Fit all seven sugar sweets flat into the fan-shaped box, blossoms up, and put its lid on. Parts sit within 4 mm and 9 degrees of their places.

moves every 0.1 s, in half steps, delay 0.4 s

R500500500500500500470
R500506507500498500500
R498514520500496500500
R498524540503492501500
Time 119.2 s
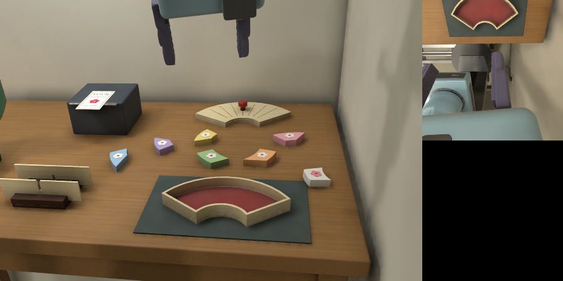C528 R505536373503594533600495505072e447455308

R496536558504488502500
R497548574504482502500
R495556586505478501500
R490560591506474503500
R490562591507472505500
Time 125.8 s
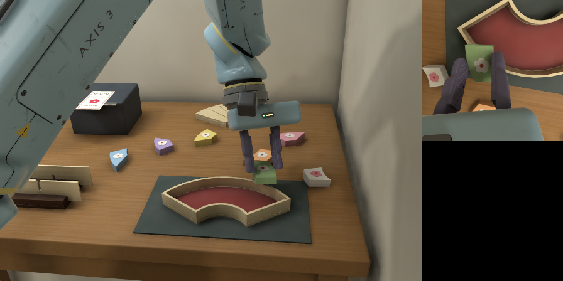C528 R511587388512588454403500474031e494489350

R501500497500494500500
hold
hold
R500508500
R500514500
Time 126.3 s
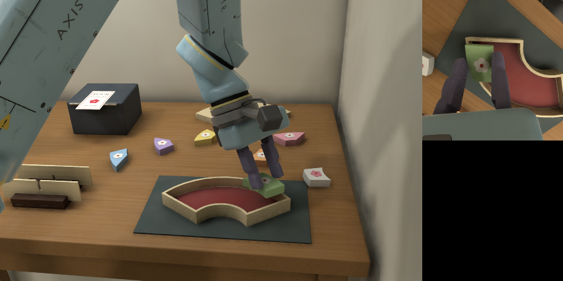C528 R513587381531588464424500436031e492482344

R499516498500498500500
R499512498
R500512500
R501512502
R503510501
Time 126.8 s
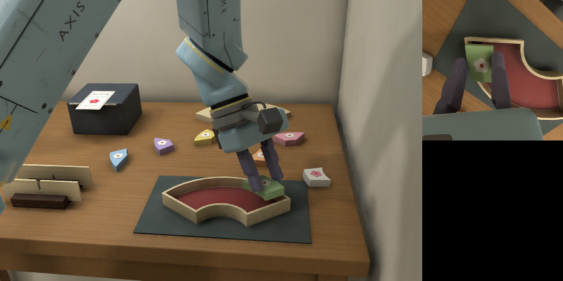C528 R513588381531588464424500435031e492483345

R503506498500502500500
hold
R500500500500500500511
hold
hold
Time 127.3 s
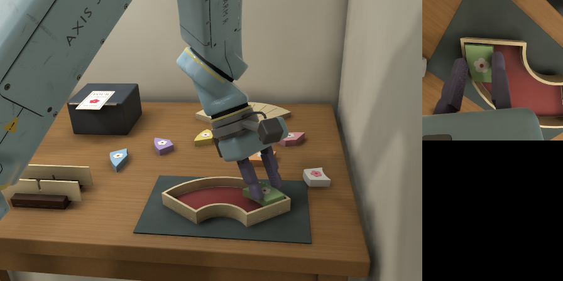C528 R513592381531588464425500434031e493485346

hold
hold
hold
R505490509500498500500
R511480523499492498500
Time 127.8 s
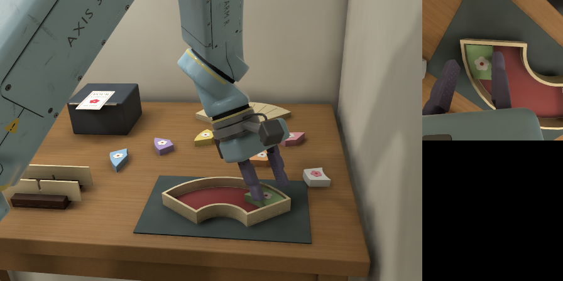C528 R513592381531588464424500434042e494485347

R524482549499478498500
R536488574499462498500e503518521
R545496594499448498500e509528527
R550500605499438498500e509532532
R552500613501432497500e509534532
R551500612501432497500e513536530
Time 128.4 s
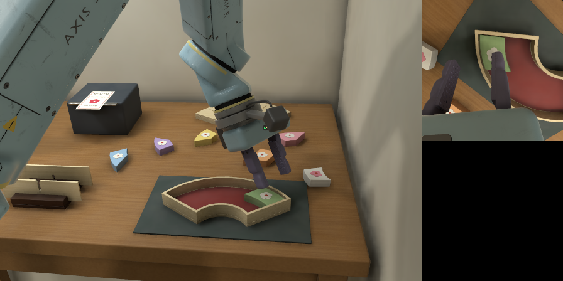C528 R515589386535588466430500429042e493485348

R544500599501442497500e515536526
R536504581501456497500e515536521
R525508555501470497500
R515510533502482499500
R506508515
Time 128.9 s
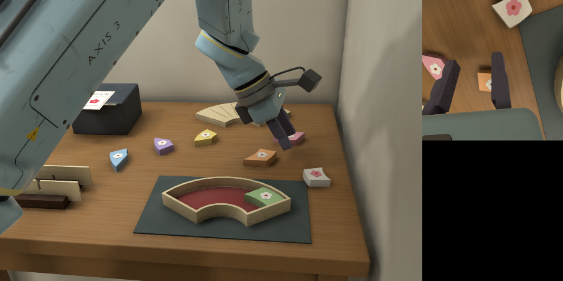C528 R528589415549587489479500402042e495494356

R503502505500498500500
hold
hold
R499508505
R497516511500498500500
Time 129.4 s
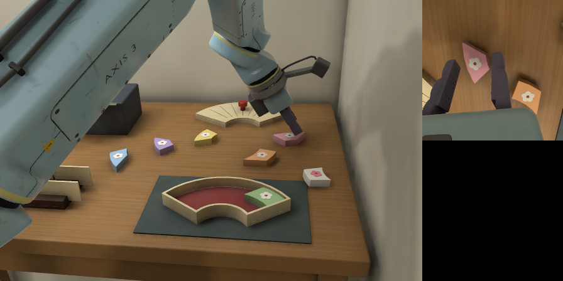C528 R534590428551586502504500400042e498501360

R497520511
R500518507502498499500
R500516504
R499516503
hold
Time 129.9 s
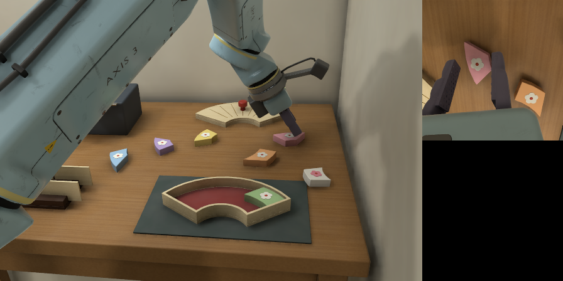C528 R533592430551586502505500400042e498502361

R500504500500500500488
R500500500
hold
hold
R500500500500500500497
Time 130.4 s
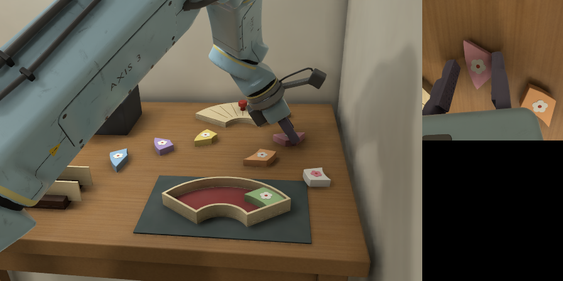C528 R533596431551586503506500400042e498505363

hold
R500498500
R499486498
R497470495
R485460479500506500500
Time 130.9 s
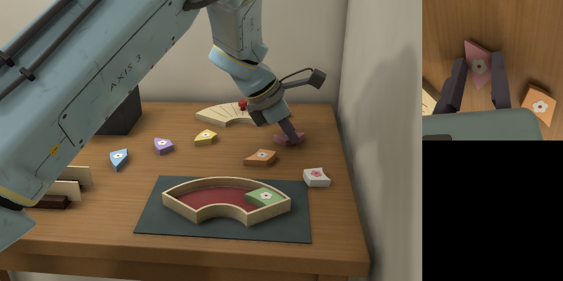C528 R533596431551586503506500400031e498505363

R473458458500512500500e487454470
R457470435500518500500
R447484417498524501500
R440494408498528501500
R439500406500530500500e476456467
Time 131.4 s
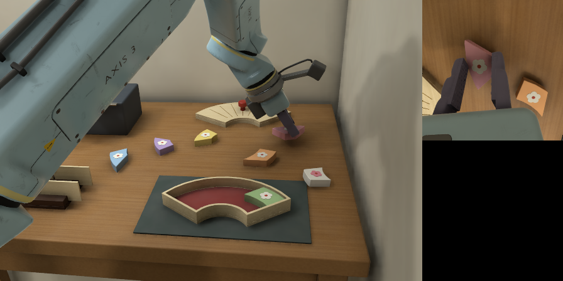C528 R532591429551586502504500400031e496501361

R440502408500528500500e482462469
R442502411498526501500
R449502423498522501500
R460504440498516501500
R474508459500512500500
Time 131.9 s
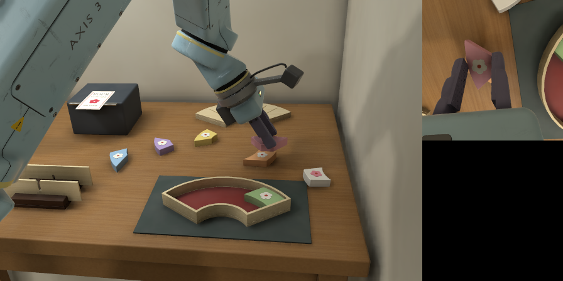C528 R518586407551586492482501402031e490487352

R483510475
R492508491499502503500
hold
hold
hold
